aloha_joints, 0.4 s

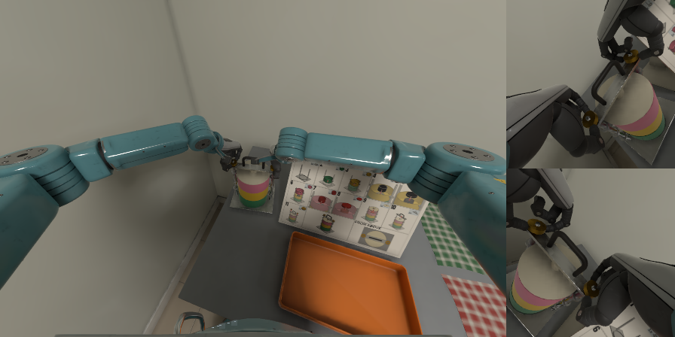R joints 83 25 -90 97 42 -76 79, 550 -75 190, 0 0 -100, 100 -2 0, 19, tips 16 23 107, 19 69 108, 6 44 75. L joints 82 29 -87 88 57 -55 37, 576 75 190, 0 0 -100, -87 49 0, 13, tips 17 -27 106, 17 -66 108, 6 -45 63. Torso joints 352. Base. Head 0 46. Camera 134 0 629, 69 0 -72, 0 -100 0
[1.433, 0.506, -1.520, 1.533, 0.994, -0.960, 0.650, 0.13, 0.017, -0.027, 0.106, 0.017, -0.066, 0.108, 0.006, -0.045, 0.063, 1.448, 0.442, -1.575, 1.690, 0.730, -1.334, 1.375, 0.19, 0.016, 0.023, 0.107, 0.019, 0.069, 0.108, 0.006, 0.044, 0.075, 0.352, 0.000, 0.000, 0.000, 0.001, 0.803]

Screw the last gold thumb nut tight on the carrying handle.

[1.433, 0.506, -1.520, 1.532, 0.995, -0.959, 0.648, 0.00, 0.017, -0.032, 0.104, 0.019, -0.057, 0.104, 0.006, -0.045, 0.063, 1.449, 0.441, -1.575, 1.689, 0.730, -1.335, 1.376, 0.12, 0.003, 0.028, 0.106, 0.030, 0.063, 0.108, 0.006, 0.045, 0.075, 0.352, 0.000, 0.000, 0.000, 0.003, 0.803]
